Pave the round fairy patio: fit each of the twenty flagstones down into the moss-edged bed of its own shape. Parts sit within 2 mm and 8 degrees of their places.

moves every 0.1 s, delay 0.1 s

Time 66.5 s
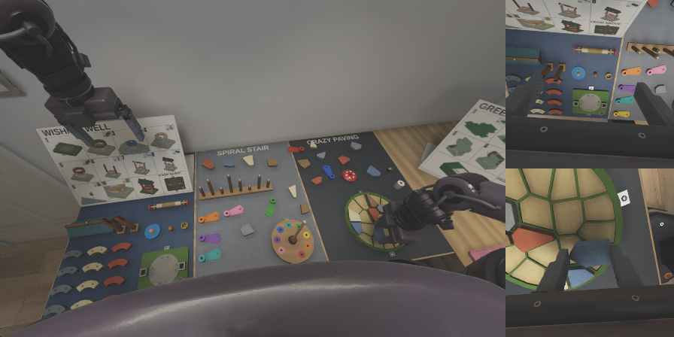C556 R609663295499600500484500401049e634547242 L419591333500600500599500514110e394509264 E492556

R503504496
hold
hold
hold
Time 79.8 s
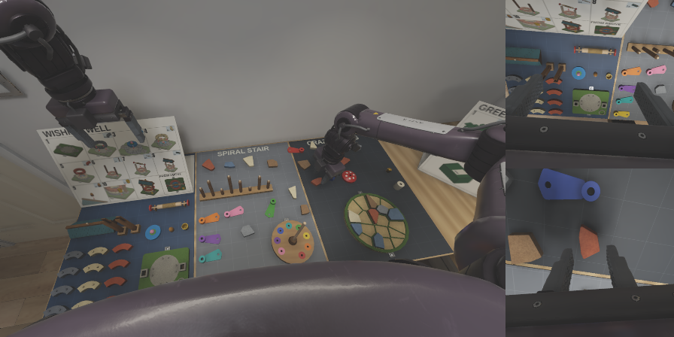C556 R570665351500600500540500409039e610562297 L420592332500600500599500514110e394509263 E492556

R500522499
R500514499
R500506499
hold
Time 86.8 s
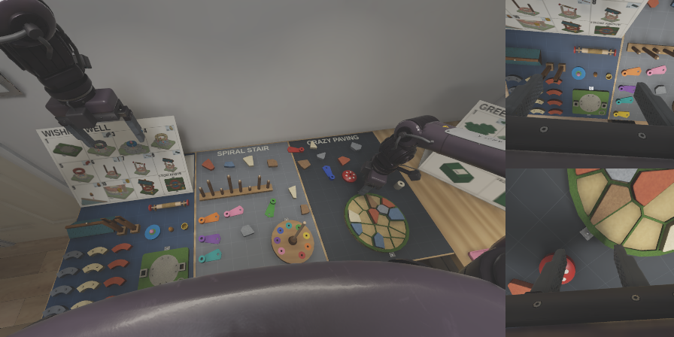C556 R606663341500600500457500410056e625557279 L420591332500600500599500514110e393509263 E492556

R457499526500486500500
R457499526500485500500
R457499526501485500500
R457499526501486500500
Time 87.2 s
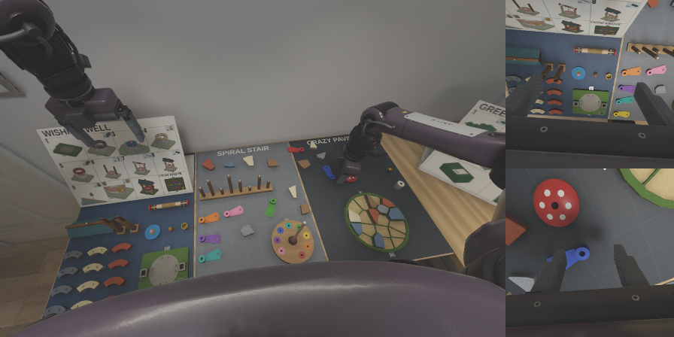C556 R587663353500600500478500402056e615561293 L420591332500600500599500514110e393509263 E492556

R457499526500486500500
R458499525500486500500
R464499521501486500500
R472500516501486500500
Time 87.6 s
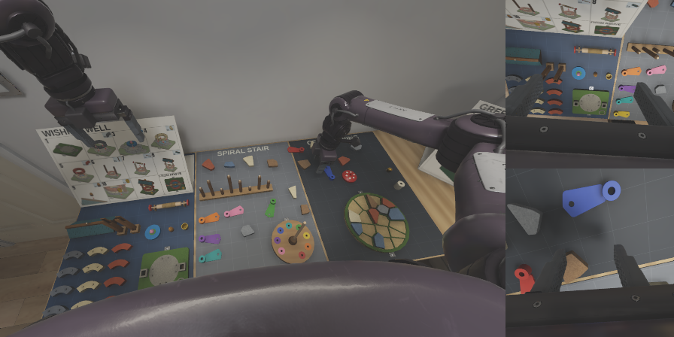C556 R568663365500600500500500400056e599563305 L420591332500600500599500514110e394509263 E492556

R482500510500489500500
R490500506500493500500
R496500502501496500500
hold
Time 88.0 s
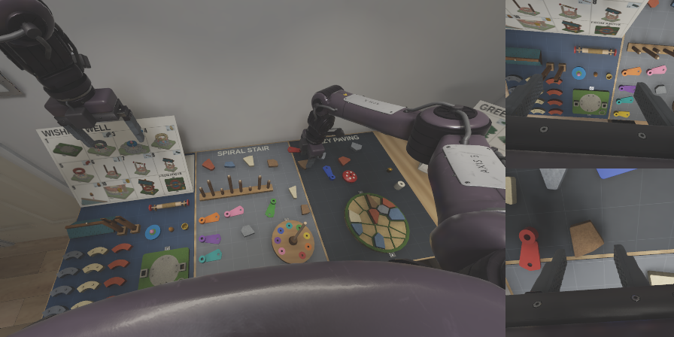C556 R559663371500600500517500401056e590564311 L420591332500600500599500514110e394509262 E492556

hold
hold
hold
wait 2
R501500498
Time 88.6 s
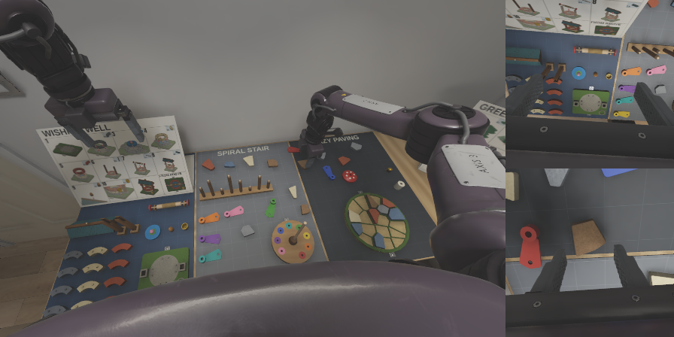C556 R558664371500600501518501402056e590564311 L420591332500600500599500514110e394509262 E492556

hold
R501499499
hold
hold
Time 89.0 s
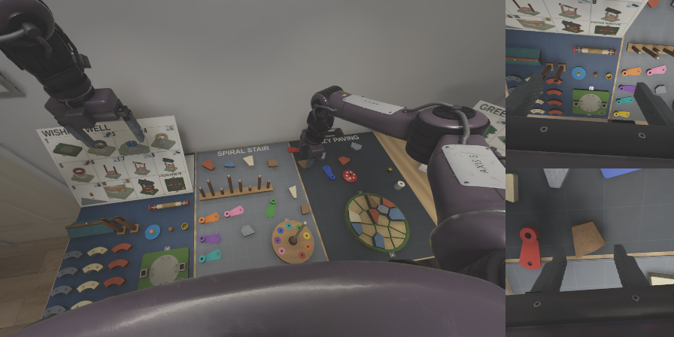C556 R559664371500600501518501402056e590564310 L420591332500600500599500514110e394509262 E492556

R500512499
R500523499
R500520498
R500510499500500500500
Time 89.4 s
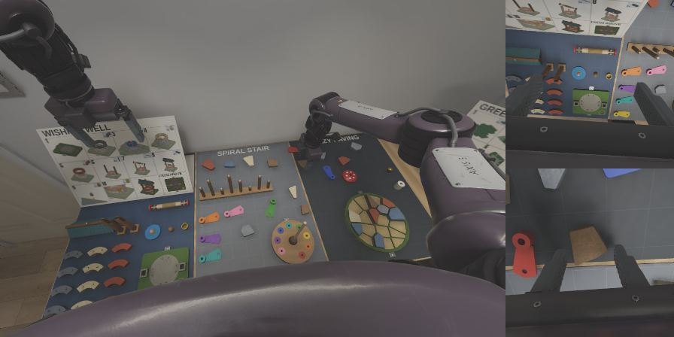C556 R559670371500600500518500402056e588566311 L420591332500600500599500514110e394509262 E492556

R501503498
R501500498
R501499498500500500481
hold
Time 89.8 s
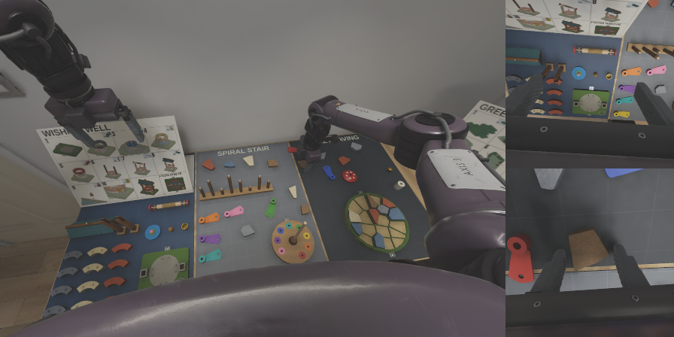C556 R559672371500600500518500402056e587568311 L420591332500600500599500514110e394509262 E492556

hold
hold
hold
hold
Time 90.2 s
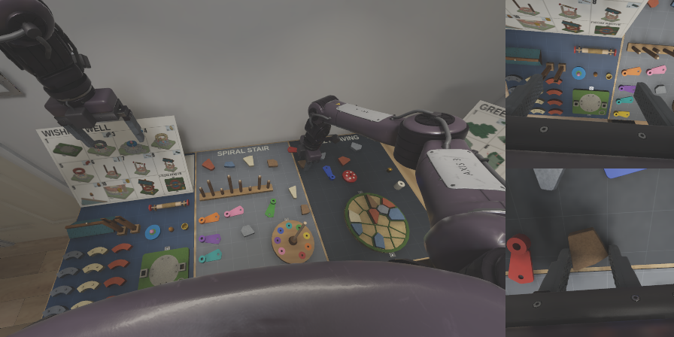C556 R559672371500600500518500402044e586568311 L420591332500600500599500514110e394509262 E492556

hold
R500499499500500500492
hold
hold
R500490498e499493502
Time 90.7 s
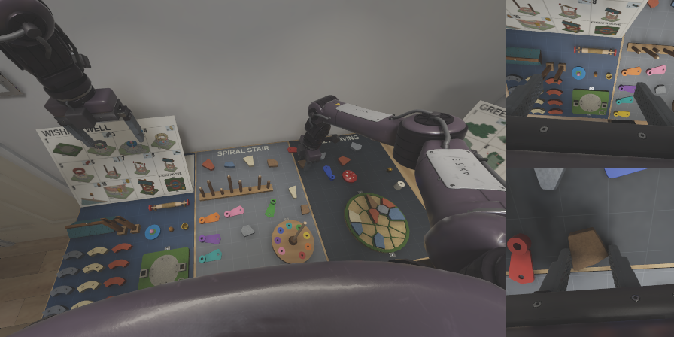C556 R559672371500600500518500402044e586568311 L420591332500600500599500514110e394509262 E492556

R501481496500501500500
R508476489500506500500
R517478479500511500500
R526485469500518500500
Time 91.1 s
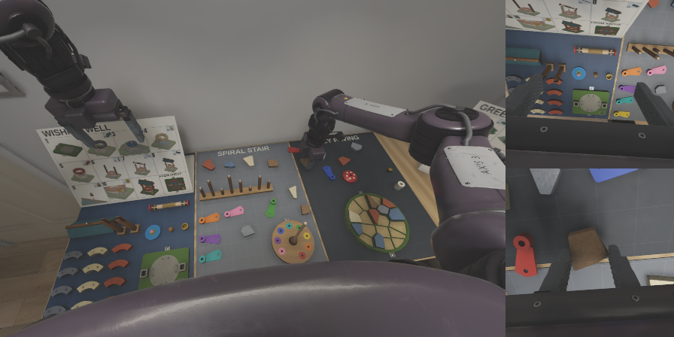C556 R561664368500600500512500401044e592564310 L420591332500600500599500514110e394509262 E492556

R532493461500524500500
R534497458500528501500
R533499458500530501500
R533500458499531500500
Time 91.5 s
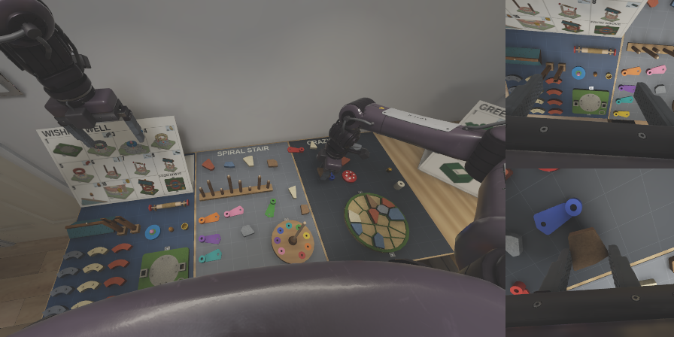C556 R575661352500600501474501403044e610562297 L420591332500600500599500514110e393509263 E492556

R533500458499531500500
R533500458500532500500
R532500460500531500500
R527502466500527500500
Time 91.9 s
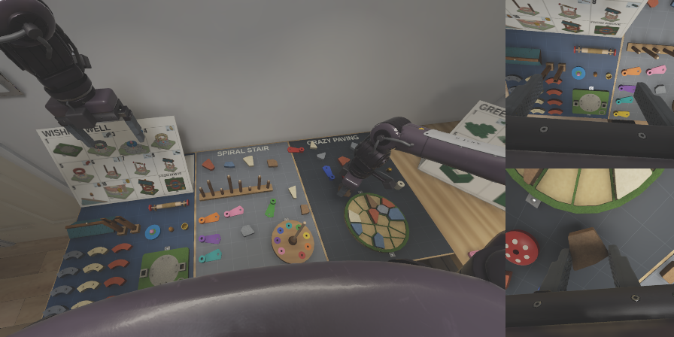C556 R590662333500600500432500427044e624559279 L420591332500600500599500514110e393509263 E492556

R521504473500522500500
R513506482500515500500
R507506491500509500500
R502503496
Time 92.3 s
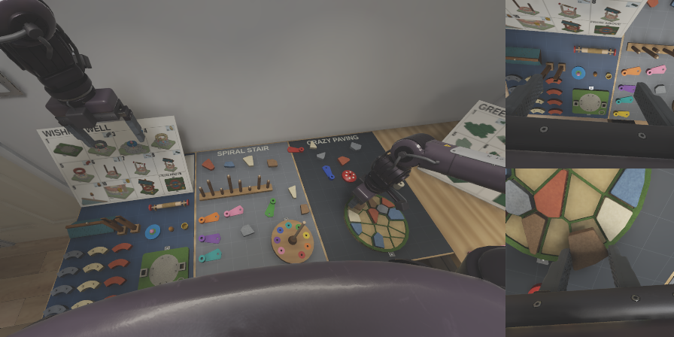C556 R598664324500600500413500450044e630556269 L420591332500600500599500514110e393509263 E492556

hold
hold
hold
R500504499
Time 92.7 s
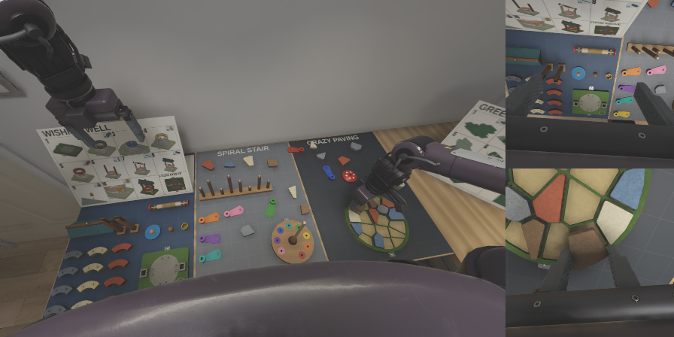C556 R598665323500600500412500452044e630556268 L420591332500600500599500514110e393509263 E492556

R500510499
R499510499
R498506500500500500510
R499502499500500500507
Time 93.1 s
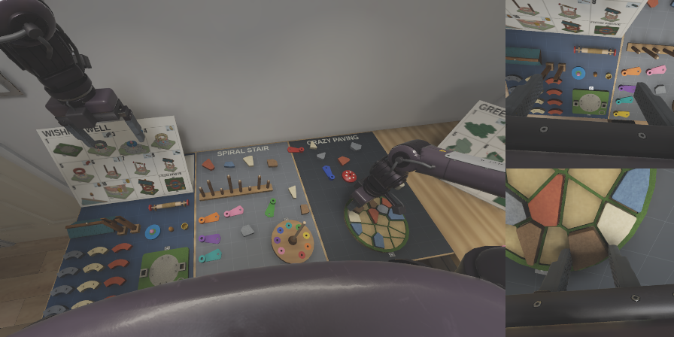C556 R598669323500600500412500452044e629557269 L420591332500600500599500514110e393509263 E492556

R500500499
hold
hold
hold
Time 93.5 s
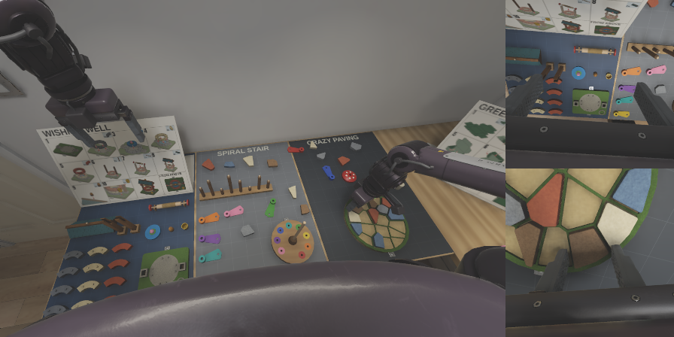C556 R598669323500600500412500452051e629558270 L420591332500600500599500514110e393509263 E492556

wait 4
R499499499
hold
hold
hold
R499490499
R499481499
R500479499
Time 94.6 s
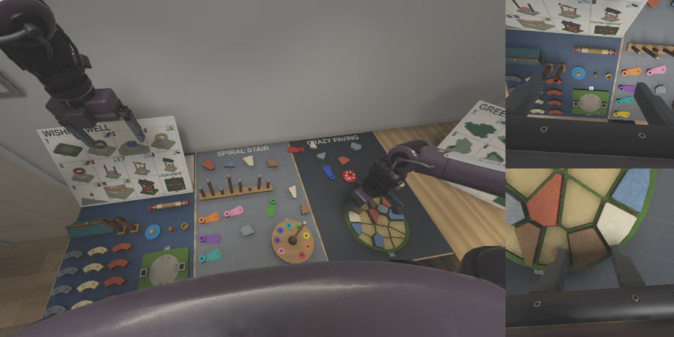C556 R598668323500600500412500452051e629557269 L420591332500600500599500514110e393509263 E492556

R500483498
R499488499
R499492500
hold
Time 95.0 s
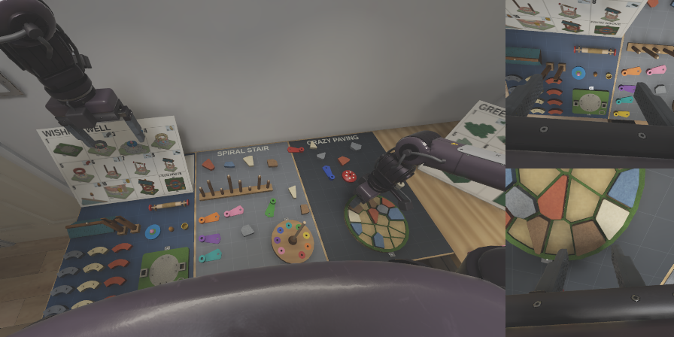C556 R598660323500600500412500452051e630555267 L420591332500600500599500514110e393509263 E492556

hold
hold
B501498505
B505493518
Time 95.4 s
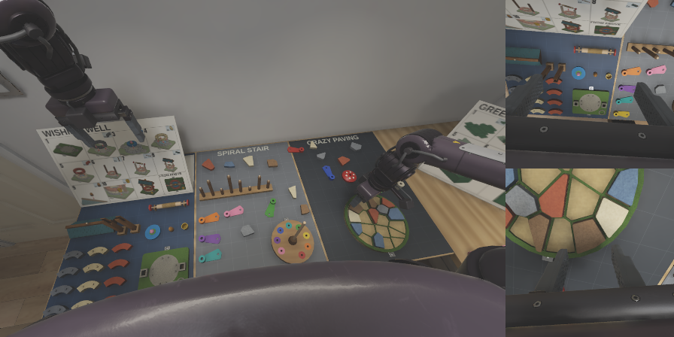C556 R598659323500600500412500452051e630555266 L420591332500600500599500514110e394509263 E492556

B510487536
B515482551
B517479558
B517479559
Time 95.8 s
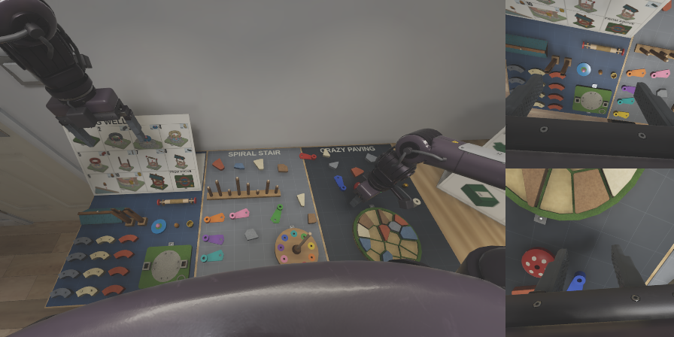C556 R598659324500600500412500452051e630555263 L420591333500600500599500514110e394509266 E492556

B515481553
B512486540
B507492523
hold
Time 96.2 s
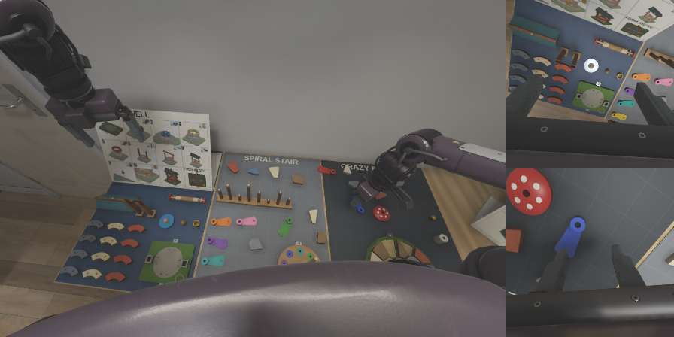C556 R598660323500600500412500452051e630555264 L419591332500600500599500514110e393509263 E492556

hold
hold
hold
R500500500
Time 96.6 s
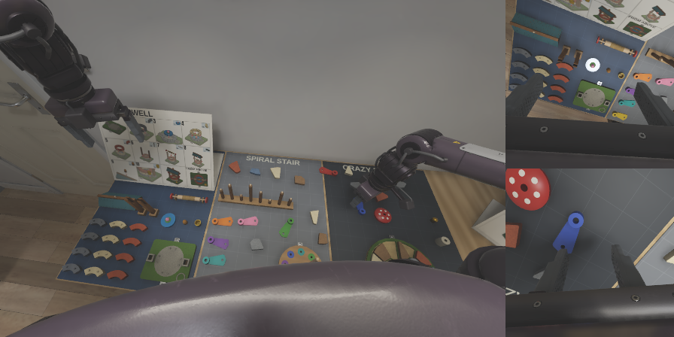C556 R598659323500600500412500452051e631555267 L420591332500600500599500514110e394509263 E492556

hold
hold
hold
hold
